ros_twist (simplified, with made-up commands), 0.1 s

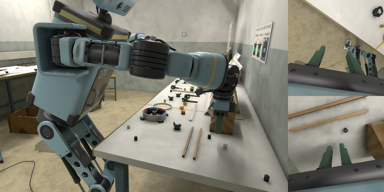R 608 -202 64, 0 -1 -100, 22 98 -1, 21. L 265 464 170, -1 0 -100, 12 -99 0, 58. Base. Camera 433 -896 385, -15 95 -28, 99 15 0

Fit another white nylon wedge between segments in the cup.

right_twist: {linear: {x: 0.011, y: -0.013, z: -0.007}, angular: {x: 0.00, y: 0.00, z: -0.21}}
right_gripper: {position: 0.021}
left_twist: {linear: {x: 0.000, y: 0.000, z: 0.000}, angular: {x: 0.00, y: 0.00, z: 0.00}}
left_gripper: {position: 0.058}
cmd_vel: {linear: {x: 0.000, y: 0.000}, angular: {z: 0.00}}
